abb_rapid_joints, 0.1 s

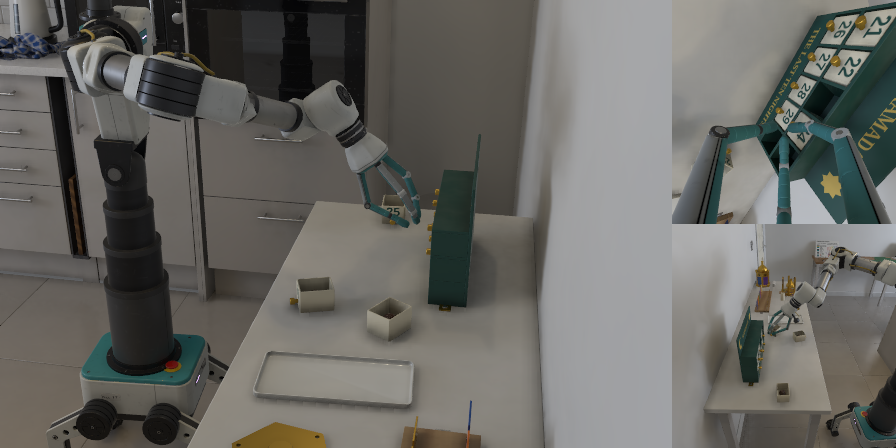R joints 105 53 -122 116 48 -57 84, 697 -252 147, 59 -4 -80, 80 -6 59, 17, tips 0 -18 199, 12 6 199, -11 7 200. Torso joints 355. Base. Camera 695 -1852 879, -9 90 -42, 100 10 0
MoveAbsJ [105.3,53.3,-122.4,115.6,47.6,-56.7,84.0], vmax, fine, tool0;
g_MoveTo 16.7;
Set_thumb [0.0,-17.6,199.2];
Set_index [11.6,6.4,199.4];
Set_middle [-11.4,6.8,199.8];
Set_torso [355.2];
Set_base [0.0,0.0,0.0];

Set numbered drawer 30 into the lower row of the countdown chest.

MoveAbsJ [109.3,64.3,-123.3,123.6,56.5,-56.3,70.6], vmax, fine, tool0;
g_MoveTo 9.9;
Set_thumb [0.0,-14.6,198.2];
Set_index [6.6,3.4,197.4];
Set_middle [-6.5,3.8,197.8];
Set_torso [351.8];
Set_base [0.1,0.0,0.0];
